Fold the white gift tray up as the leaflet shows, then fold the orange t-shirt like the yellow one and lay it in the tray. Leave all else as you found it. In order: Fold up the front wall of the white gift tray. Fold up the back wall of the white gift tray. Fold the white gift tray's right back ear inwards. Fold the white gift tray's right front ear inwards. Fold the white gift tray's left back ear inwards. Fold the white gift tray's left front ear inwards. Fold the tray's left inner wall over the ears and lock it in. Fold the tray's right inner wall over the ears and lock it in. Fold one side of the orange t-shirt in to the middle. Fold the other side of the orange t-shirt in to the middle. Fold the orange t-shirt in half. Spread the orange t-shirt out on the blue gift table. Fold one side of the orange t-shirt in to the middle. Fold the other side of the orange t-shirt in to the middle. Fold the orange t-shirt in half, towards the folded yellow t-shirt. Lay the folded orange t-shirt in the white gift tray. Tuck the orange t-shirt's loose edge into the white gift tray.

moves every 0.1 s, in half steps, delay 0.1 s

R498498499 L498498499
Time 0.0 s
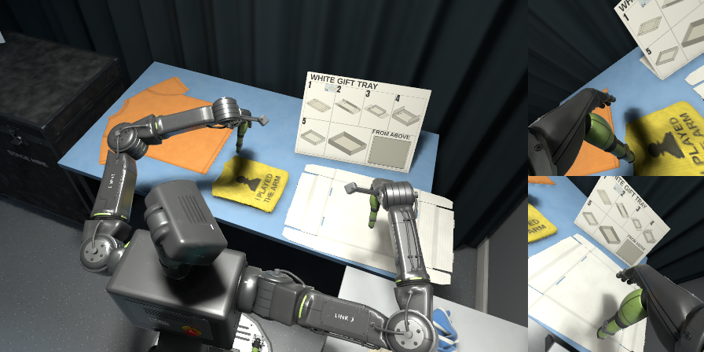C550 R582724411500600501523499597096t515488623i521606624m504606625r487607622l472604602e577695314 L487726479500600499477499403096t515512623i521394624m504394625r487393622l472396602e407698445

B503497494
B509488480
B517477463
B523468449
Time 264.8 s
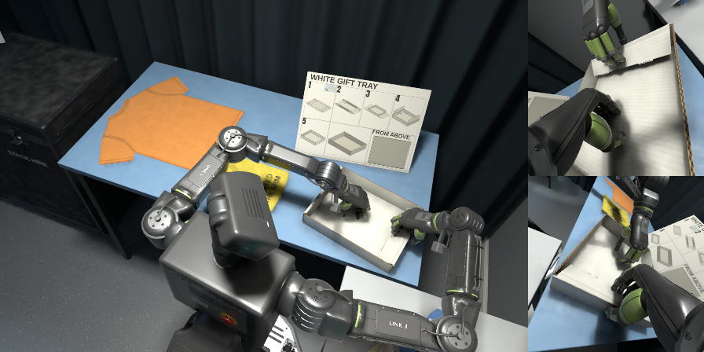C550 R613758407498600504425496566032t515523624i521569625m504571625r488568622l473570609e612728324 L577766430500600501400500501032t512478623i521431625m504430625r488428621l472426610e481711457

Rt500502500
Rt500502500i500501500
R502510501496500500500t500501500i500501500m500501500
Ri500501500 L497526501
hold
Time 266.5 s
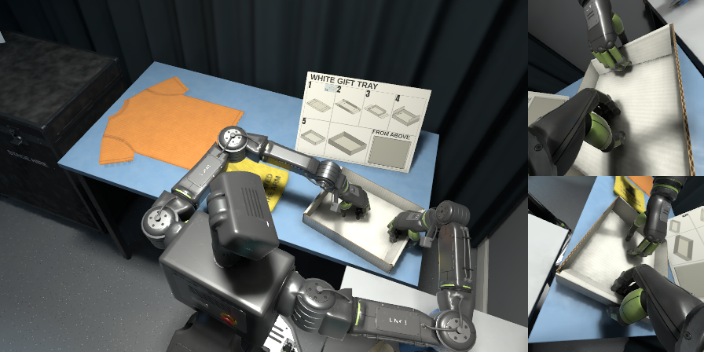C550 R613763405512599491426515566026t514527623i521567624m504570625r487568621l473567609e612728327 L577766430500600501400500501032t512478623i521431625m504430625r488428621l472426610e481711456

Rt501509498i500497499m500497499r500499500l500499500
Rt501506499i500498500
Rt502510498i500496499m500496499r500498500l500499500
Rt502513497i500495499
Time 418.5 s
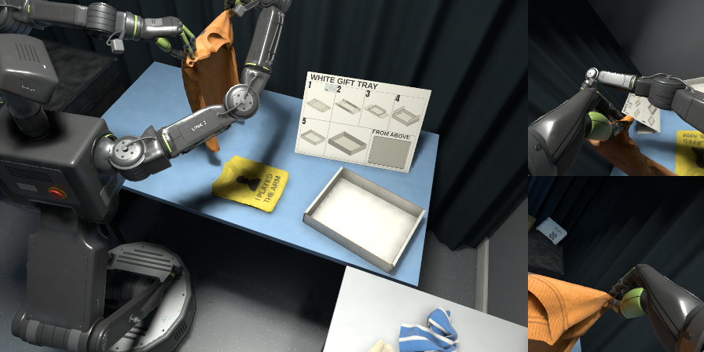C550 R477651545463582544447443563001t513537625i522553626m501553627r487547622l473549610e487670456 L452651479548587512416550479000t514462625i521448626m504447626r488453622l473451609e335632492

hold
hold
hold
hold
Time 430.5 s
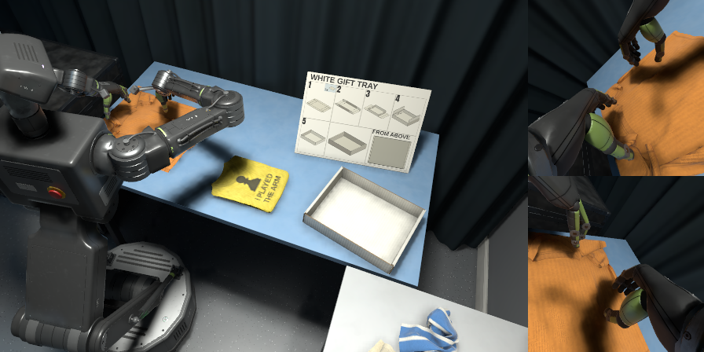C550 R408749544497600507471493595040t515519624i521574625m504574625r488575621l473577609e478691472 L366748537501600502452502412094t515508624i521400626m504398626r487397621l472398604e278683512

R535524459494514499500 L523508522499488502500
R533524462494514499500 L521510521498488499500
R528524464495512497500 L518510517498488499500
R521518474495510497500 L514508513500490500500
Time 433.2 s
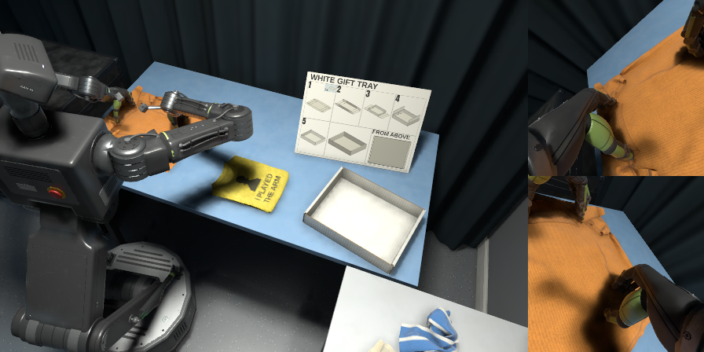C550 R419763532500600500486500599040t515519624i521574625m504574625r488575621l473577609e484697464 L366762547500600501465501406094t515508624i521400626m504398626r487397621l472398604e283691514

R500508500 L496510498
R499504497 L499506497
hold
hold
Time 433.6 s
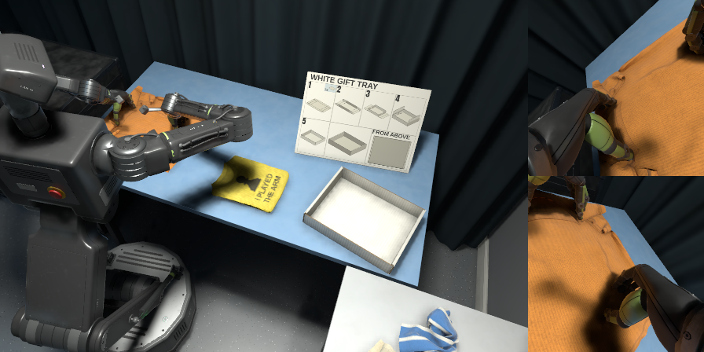C550 R419765532500600500486500599040t515519624i521574625m504574625r488575621l473577609e483698464 L365765547500600501466501406094t515508624i521400626m504398626r487397621l472398604e283692514

hold
hold
R500500500 L498500499
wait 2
L499500497
L499502497
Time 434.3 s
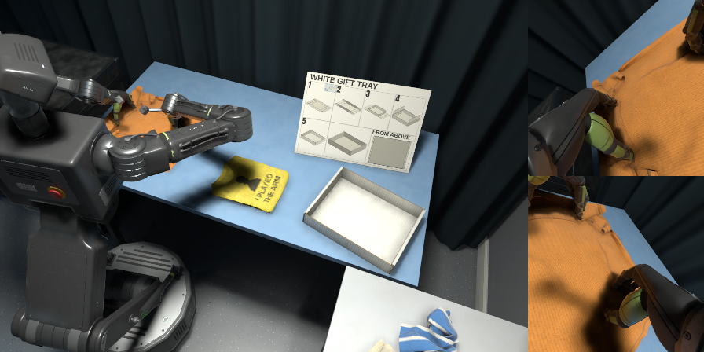C550 R420765532500600500486500599040t515519624i521574625m504574625r488575621l473577609e483698464 L365765547500600501465501406094t515508624i521400626m504398626r487397621l472398604e283692514

hold
R499500497 L499502497
hold
L498500499
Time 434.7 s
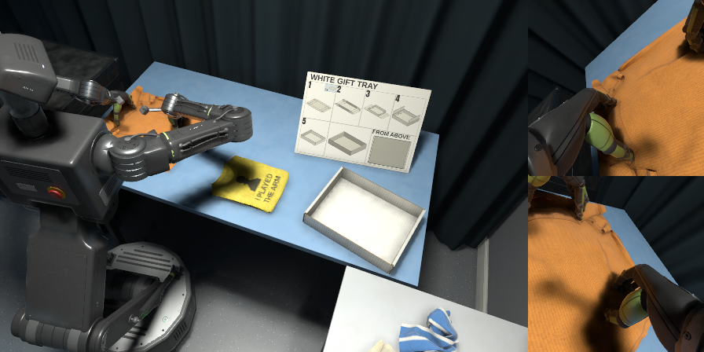C550 R420766532500600500486500599040t515519624i521574625m504574625r488575621l473577609e483698464 L365765547500600501466501406094t515508624i521400626m504398626r487397621l472398604e283692514

L498500499
L499502497
hold
hold
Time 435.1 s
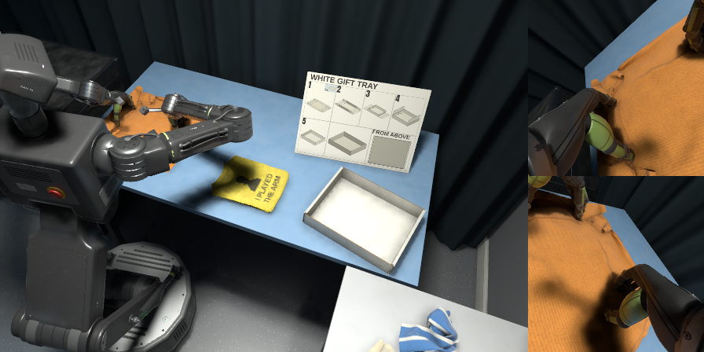C550 R420766532500600500486500599040t515519624i521574625m504574625r488575621l473577609e483698464 L365766547500600501466501406094t515508624i521400626m504398626r487397621l472398604e283693514

Li500497499
Li500496499
hold
R498500499 Lt501500500i501496499
Li500499500
R499502497 Lt501499499i500501500
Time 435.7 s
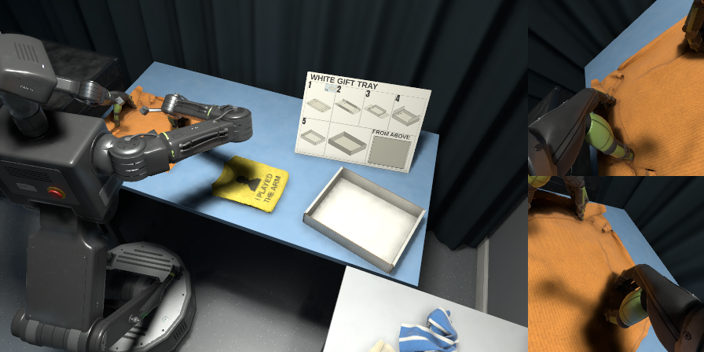C550 R420766532500600500486500599040t515519624i521574625m504574625r488575621l473577609e483698464 L365766547500600501466501406096t515508624i521396625m504398625r487397621l472398604e283693514

Lt501499500
Lt501497500m500500499
R499502497 L500500500t501496501
Lt500497501i500506501m500502500r500506500l500505502
R499504497 Lt500481504i500519501m500512500r500513500l500510505
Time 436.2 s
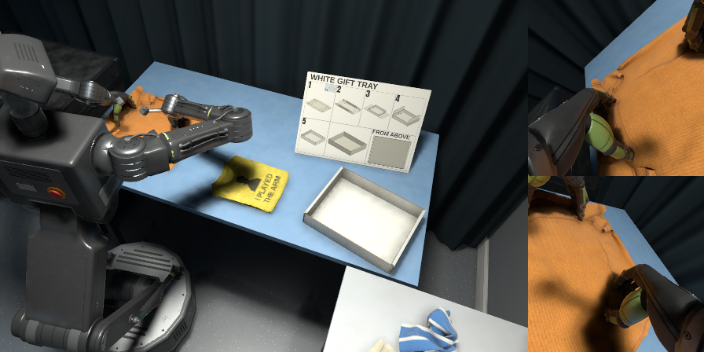C550 R420766532500600500486500599040t515519624i521574625m504574625r488575621l473577609e483698464 L365766547500600501466501406094t516506624i521398625m504398625r487397621l472398604e283693514

Lt500482504
Lt500490502i500509500m500507500
Lt500498500m500502501r500504500l500504501
Lt500503499i500499500r500504500l500504501
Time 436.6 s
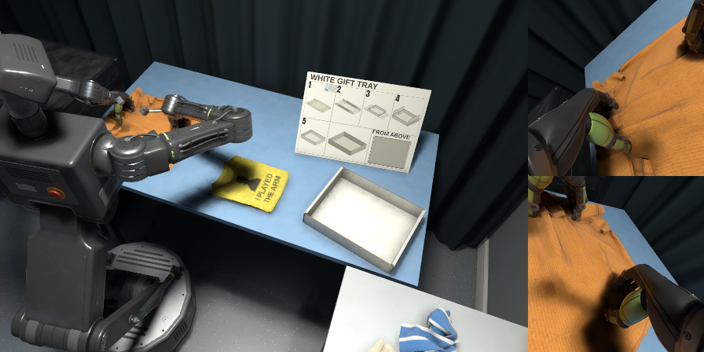C550 R420766532500600501486499599040t515519624i521574625m504574625r488575621l473577609e483699464 L365766547500600501465501406068t515494627i521415626m504409625r487410621l472408608e284693514

Rt500501501m501501501 Lt500504499i500498500
Lt500505499i500497500
L494502499t500505499
Rt500501500 L490500502t500504499i500498499
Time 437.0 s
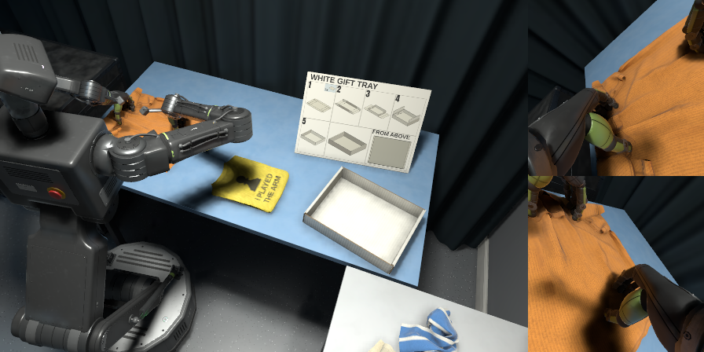C550 R420766532500600500486500599040t515519625i521574625m504574625r488575621l473577609e483698464 L365766547500600501466501406072t515498626i521413626m504409626r487414621l472412609e284693514

Ri501501501 L486500502t500503499
R499504497 L482502505m500499500
Rm499501500 L477500507m500500499r500501500l500501500
L477500507i500501500r500502500l500502500
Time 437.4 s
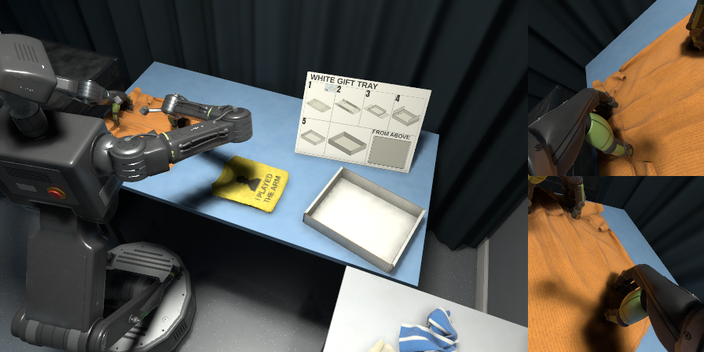C550 R420766532500600500486500599040t515519625i521574626m505574626r488575621l473577609e483698464 L363766548501600501465501406077t516502625i521411625m504409626r487414621l472412609e282692514

R499502497t500500499i500501500 L477500507m500501500
L476500509
R499504497 L477500507
Ri499500500 L475500506
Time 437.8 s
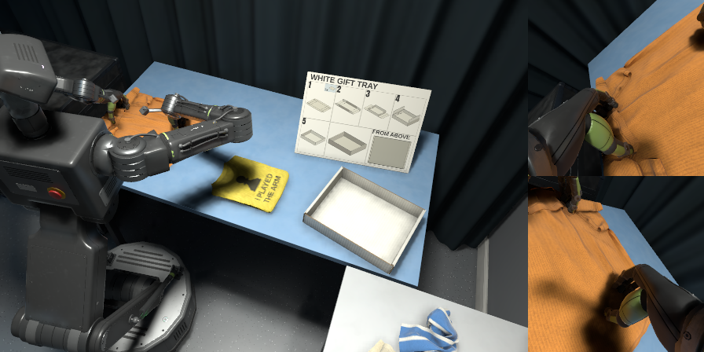C550 R420766532500600500486500599040t515520624i521574626m504575625r488575621l473577609e483698464 L358766550501600501465501406077t517503625i521412625m504409625r487415621l472414609e278692512

L475500506
L476500509
L476500509
Ri500501499 L476500509
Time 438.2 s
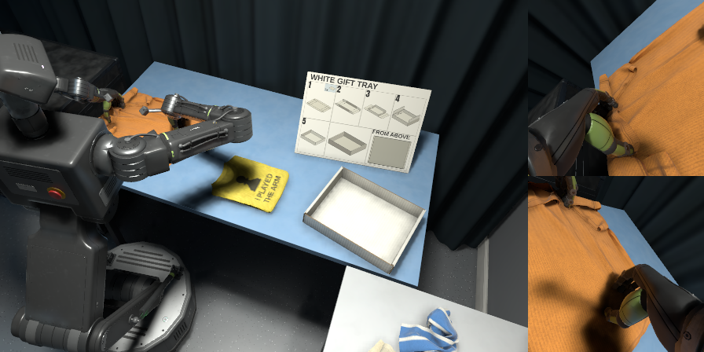C550 R419766532500600501486499599040t515520624i521574626m504575625r488575621l473577609e483699464 L353766551501600501466501406077t517503625i521412625m504410625r487415621l472414609e274692510

L476500509
Rt499499501 L476500509
L477500507
Rm501500501 L477500507
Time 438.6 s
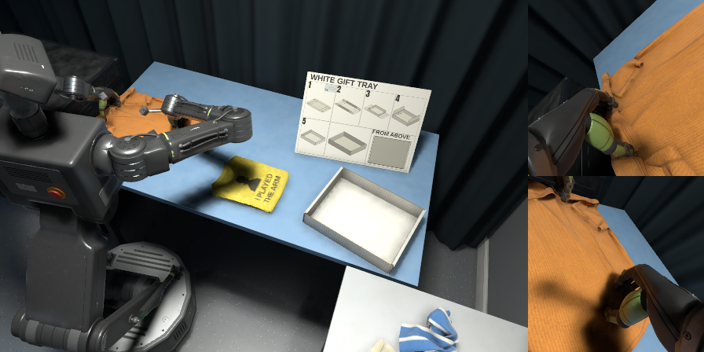C550 R419766532500600501486499599040t515520624i521575625m504575625r488575621l473577609e483699464 L349766553501600501466501406077t517503625i521412625m504410625r487415621l472414609e270691508

R501504498i500500501 L476500509
L474500508
Rt499498500 L477500507
L477500507
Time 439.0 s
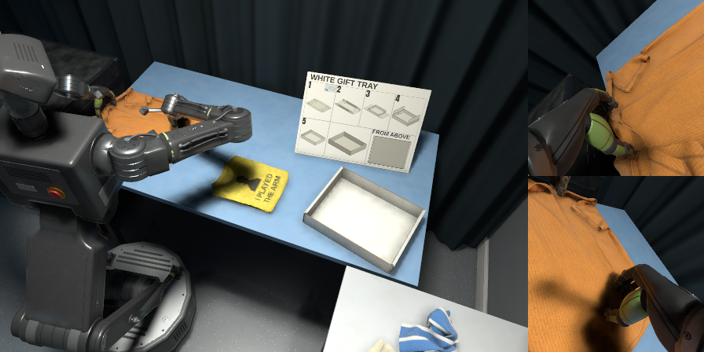C550 R419766532500600500486500599040t515520625i521575625m505574626r488575621l473577609e483699464 L344766555501600501466501406077t517503625i521412625m504410625r487415621l472414609e267691506

Ri500499500 L479500508
L481500507
Rm499501500
L496500500
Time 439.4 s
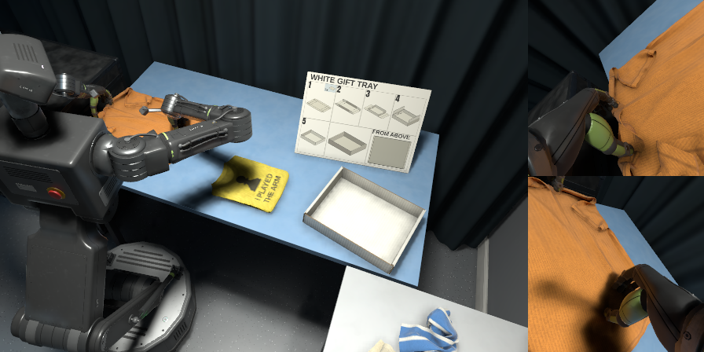C550 R419766532500600501486499599040t515519625i521574626m505574626r488575621l473577609e483699464 L340766556501600501466501406077t517503625i521412625m504410625r487415621l472414609e264690504

Ri501500500
hold
Rt500499499
Ri500501500m500501500
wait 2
Rm500501500
Rt500501500i500499500r500494500l500494500
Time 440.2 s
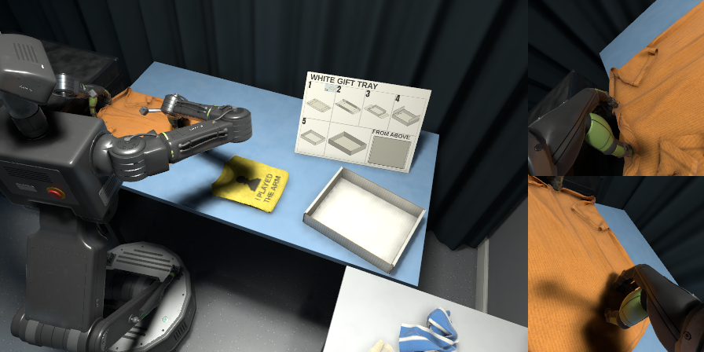C550 R419766532500600501486499599041t515519624i521574625m504574625r488575621l473577609e483699464 L339766556501600501466501406077t515503625i521412625m504410625r487415621l472414609e264690504

Rt500505500i500497500m500499500 L497500501
Rt501509499i500495499m500497499 L492500503
Rr500498500l500498500 L484502506
Rt500504500m500498500r500498500l500498500 L479502508
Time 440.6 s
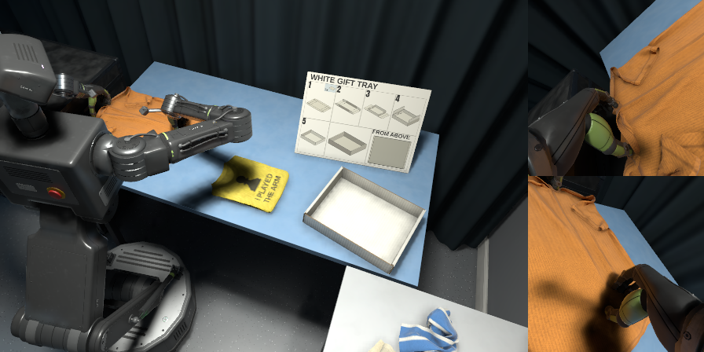C550 R419766532500600501486499599032t516524623i521571625m504573624r488569621l473571609e483699464 L338767557501600501466501406077t515503625i521412625m504410625r487415621l472414609e264690504

Rt499500501m500499501r500498500l500498500 L472502507501500503500
Rt499498501i500499501r500498500l500498500 L470500508
Rm500499501r500498500l500498500 L469496510
Rm500499500r500498500l500498500 L467494509
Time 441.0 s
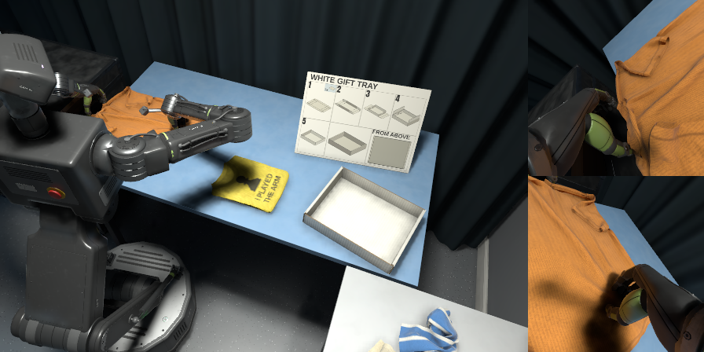C550 R419766532500600500486500599029t516526624i521570625m504571625r488567621l473569609e483699464 L332767559500600501466501406077t515503625i521412625m504410625r487415621l472414609e261690502

Ri500499500m500498500r500498500l500497500 L466490506498500499500
Rr500498500 L461482508t500506500i500486500m500488500r500482500l498486496
L462472506500498500500i500488501r500483501l496485495
R497504496t500499500 L468476507r500487500l494486494
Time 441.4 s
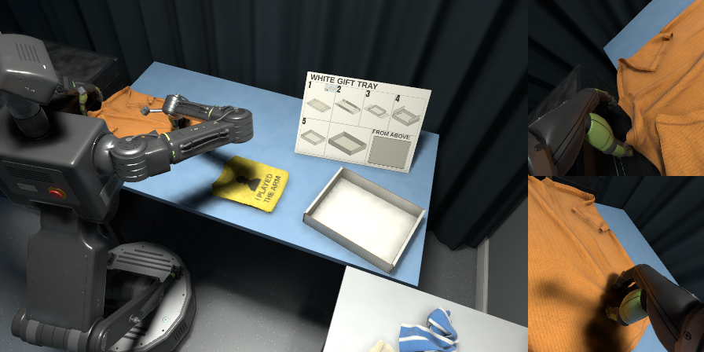C550 R420766532500600501486499599029t516525624i521569625m504569625r488564621l473566609e483699464 L328765560499600500462500407088t515506624i521403626m504403626r488404622l478406607e258689499

Li500498500l493489494
Ll492489494
Rt500499500 L498500499500500500500
L497498501l491491495
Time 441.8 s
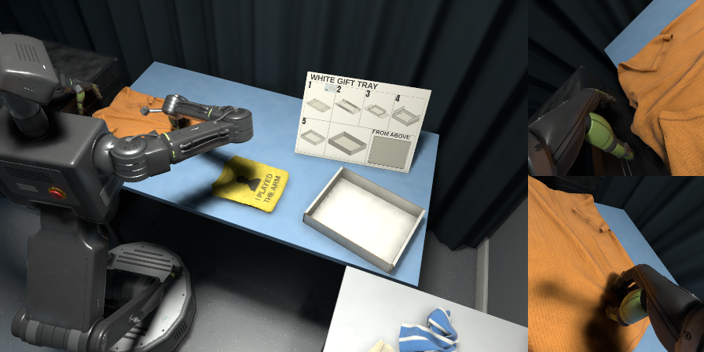C550 R420766532500600501486499599029t515525624i521568625m504569625r488564621l473566609e483699464 L327763559498600501461500408095t515509624i521399626m504398625r489395621l478399603e257687498

Ll491493496
Ll491496497
Ll490497498
Lr499500500l490499499
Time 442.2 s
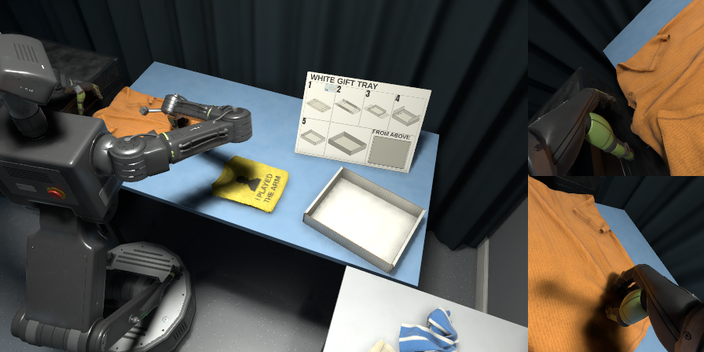C550 R419766532500600501486499599029t515524624i521568625m504569625r488564621l473566609e483699464 L328763559498600501459500409095t515509624i521399626m504398625r488397622l474394601e257687498

L489498504l491499499
R499502497 L491496500t500488501i500507500m500510500r500510500l497508504
R499500497 L498490495499498497500t500487501i500509500m500512500r500512500l499511506
R499496497 L510480483500500496500t500489500i500509499m500512500r500512500l500512505
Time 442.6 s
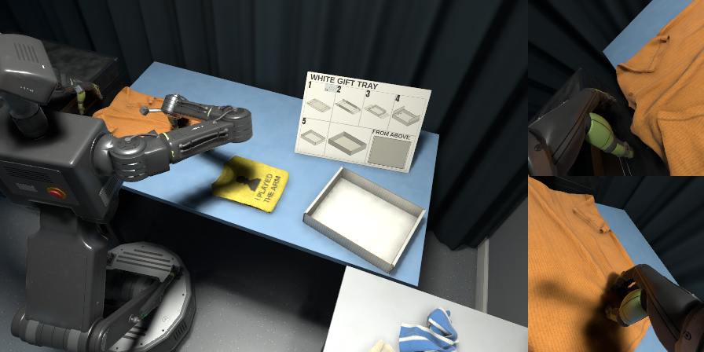C550 R419766532500600500486500599029t515524624i521568625m504569625r488564621l473566609e483699464 L328762559498600501459500409083t515502625i521404626m504403625r488403622l473400605e257687498

R502490496 L527468466502504496500t500492499i500508499m500512500r500512500l499512503
R503484499 L543458456504508497500t499491500i500510500m500512500r500512500l500512502
R504480500 L549456452502508496500t499489500i500512500m500511500r500511500l500507501
R504480500500502500500t500495500i500506500m500506500r500511500l500511500 L552458451502510496500t500491500i500506500m500505500r500505500l500505500
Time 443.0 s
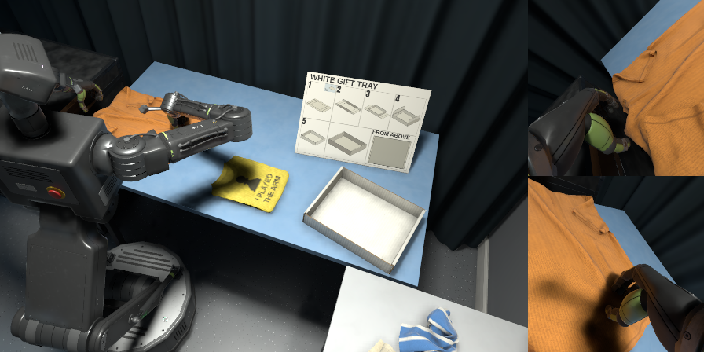C550 R420764532500600500486500599029t515524624i521568625m504569625r488564621l473566609e483698464 L334756552501600503455503411057t515490625i521416626m504419626r488419622l473416609e256686497

R504480502 L552460451501510498500t500498500i500505500m500503500r500503500l500504500
R503482504m500504500 L553462452501510498500t500498500i500503500
R505482504500502500500 L551466453501510498500t500497499i500504499m500503499e525480518
R506482505 L553468452501510498500t500498500i500501500m500501500
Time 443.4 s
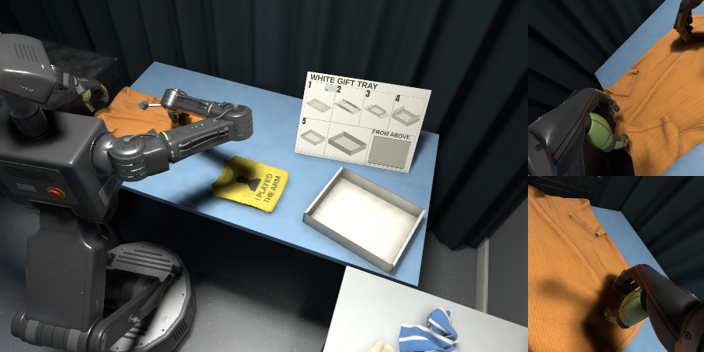C550 R421760533500600500487500599040t515520624i521574625m504574625r488575621l473577609e484696463 L346748541502600503449504414046t515484625i521423626m504423625r488423622l473421609e258683499

R509484504500502500500 L553472452501510498500
R509484504 L553474452501512498500t500501500m500499500
R509484504500502500500 L553476454500512500500
R509484504 L553480452498510499500
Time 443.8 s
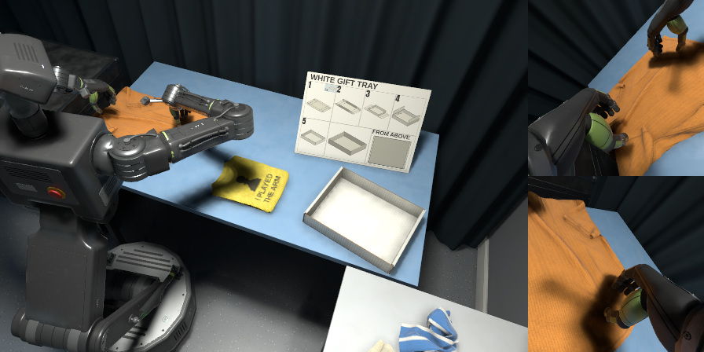C550 R422757534500600500489500599040t515519624i521574625m504574625r488575621l473577609e484694463 L357742532503600504442505419044t515483625i521423626m504424625r488423622l473421609e265680504

R508484506500504500500 L553486452499510497500
R510484507 L553490452501510498500
R510486507500502500500 L555492453500510500500
R513486506500504500500 L557494454500510500500e558490527
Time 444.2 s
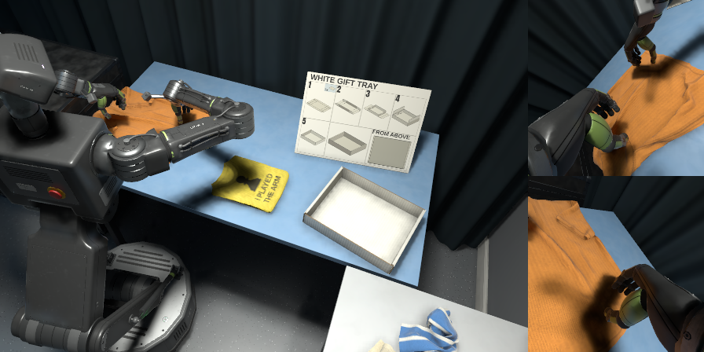C550 R425754536500600499491501600040t515519624i521574625m504574625r488575621l473577609e485693462 L369739521504600504436505423044t515483624i521423626m504424625r488423622l473421609e274678510

R516486508500504500500 L555498453500510500500
R523486513500506500500 L555498453500510500500
R528486515500506500500 L557498454498510499500
R532486517500506500500 L559500455497510501500
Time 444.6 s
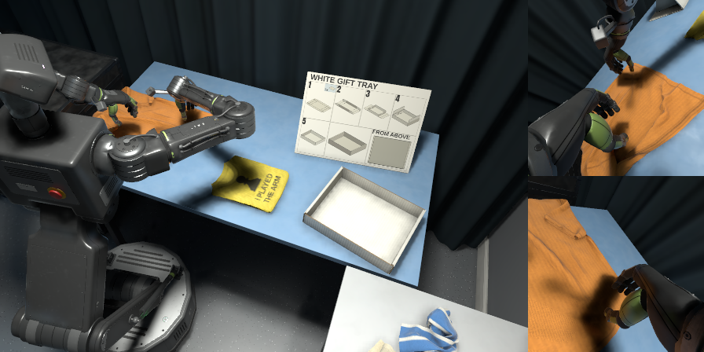C550 R429751538500600499495501600040t515519624i521574625m504574625r488575621l473577609e485692462 L382739512504600503430505429044t515483624i521423626m504424625r488423622l473421609e288677515

R535488519500508500500 L559502455499510502500
R541488521501510498500e504488495 L559502455499510502500
R544488523501510498500 L556504456497510501500
R546488524500510500500 L556508456497510501500
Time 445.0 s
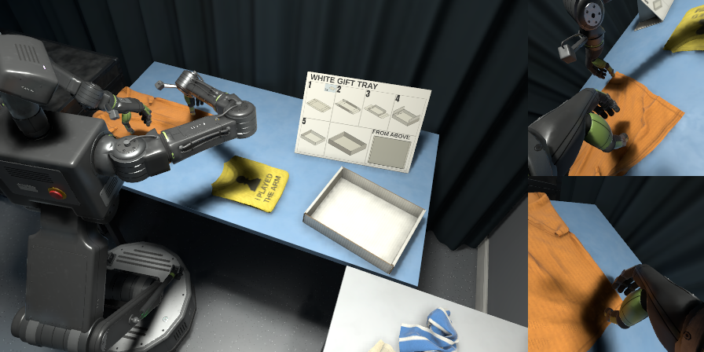C550 R438749543500600499501501600040t515519624i521574625m504574625r488575621l473577609e486690460 L395740502502600501425503434044t515483624i521423626m504424625r488423622l473421609e305678518

R544486525500510500500 L555508457499510502500
R539490520500508500500 L548510463499508502500
R526492515501506498500 L534506474497506501500
R514494507501504498500 L517502483
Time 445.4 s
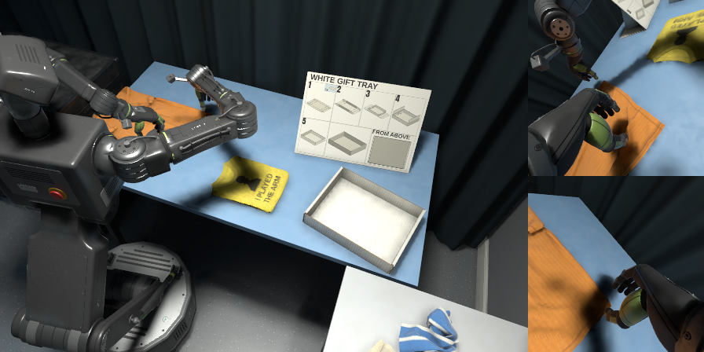C550 R448747548499600499508501600040t515519624i521574625m504574625r488575621l473577609e487689460 L407742494500600500421500439044t515483624i521423626m504424625r488423622l473421609e320679518

L503500493
hold
hold
hold
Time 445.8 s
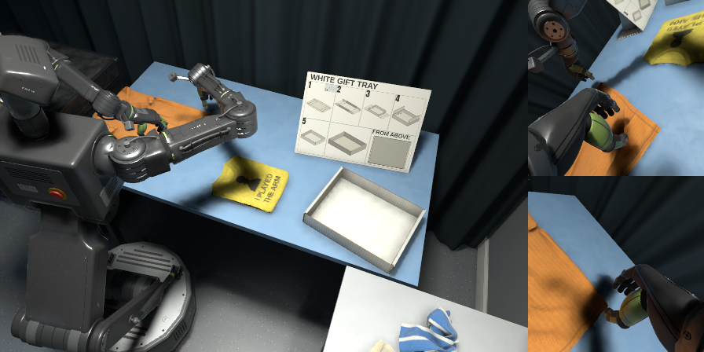C550 R449747549500600499509501600040t515519624i521574625m504574625r488575621l473577609e487689460 L408743493501600499420500440044t515483624i521423626m504424625r488423622l473421609e323680518

hold
L499498497
R499498497
hold
L498498499
hold
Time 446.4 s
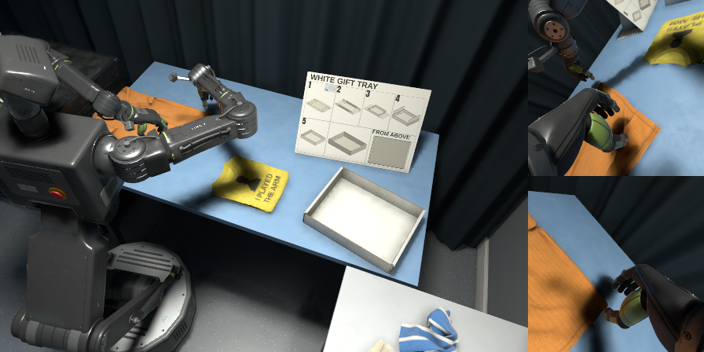C550 R449747549500600499509501600040t515519624i521574625m504574625r488575621l473577609e487689460 L408743492501600499420500440044t515483624i521423626m504424625r488423622l473421609e323680518

hold
R497504496502504501500r500498500l500499500 L501506494t500496500i500504500m500503500r500504500l500504500
R497512496502508501500t500505500i500498500m500499500 L503518488502496501500t501493499i500504499m500501500
R497524496500514500500t500500501i500501500m500501500r500499500 L507532481502492501500t500497500i500503500m500503500
R497532496501518498500t500506500i500497500m500498500 L509544476502488501500t500491498i500505499
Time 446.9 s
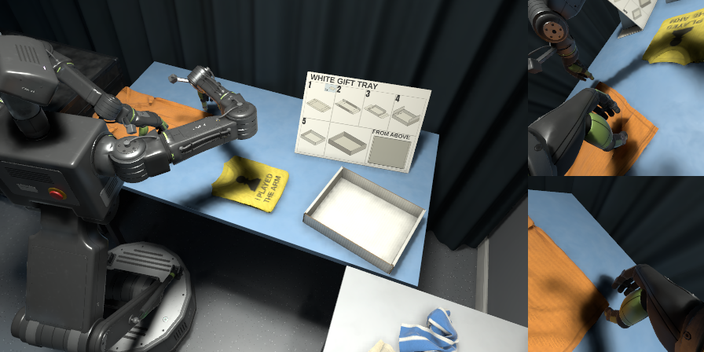C550 R449749549499600500513500599037t515522624i521573625m504574625r488573621l473576609e487690460 L409746491500600500422500438037t515478624i521427625m504425625r488426622l473424609e325681518

R498536495501518498500t500499500i500501500m500501500 L508548479500488500500t500502500i500499500m500499500
R498534495500514500500t500505499i500497500m500498500e496508505 L505544485500492500500i500499500m500501500e525544494
R495532496500512500500t500497500i500500501m500499500e494510508 L502540490500494500500t500504501e511556494
R496528498500510500500m500499500 L500538496501494498500m500501500e503566493
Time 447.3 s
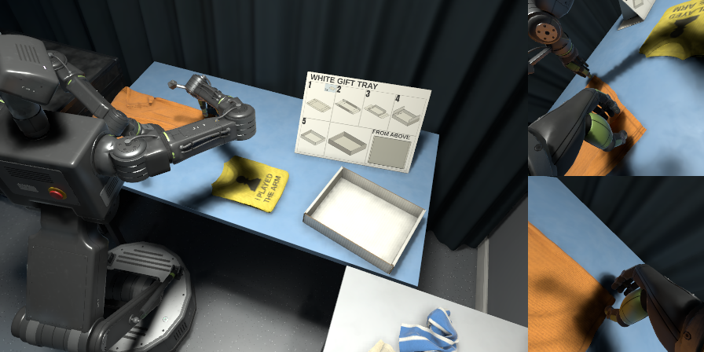C550 R449757548499600500525500597034t515524624i521572625m504573625r488573621l473576609e485693461 L411756487500600500426500432037t515479624i521427625m504426625r488427622l473425609e332689516

R497528496500506500500i500501500 L497534496e497564492
R499522497501504498500 L497528496500496500500e495558491
R496516498 L499518497e499536493
R496508498 L498510499
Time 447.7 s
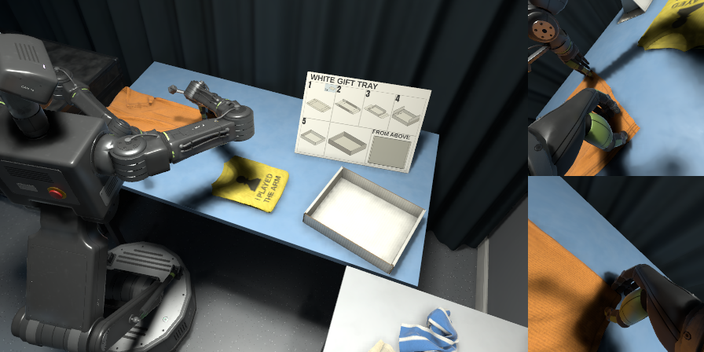C550 R449764548500600500530500595037t515521624i521573625m504573625r488573621l473576609e484696463 L411763487500600500429500430037t515479624i521427625m504427625r488427622l473425609e332703515

R498502499
hold
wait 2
R496498498 L498500499
R495500496 L498502499
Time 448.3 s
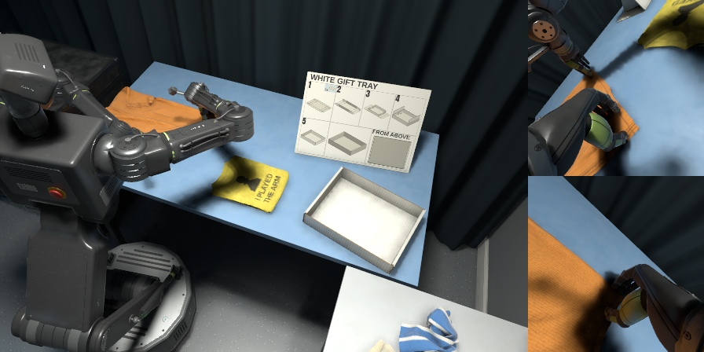C550 R449765548500600500530500595037t515521624i521573625m504573625r488573621l473576609e484696463 L411764487500600500429500430037t515479624i521427625m504427625r488427622l473425609e332704515

R495500496 L499504497
R497500496 L499506497
R496502498 L496506498
L496504498
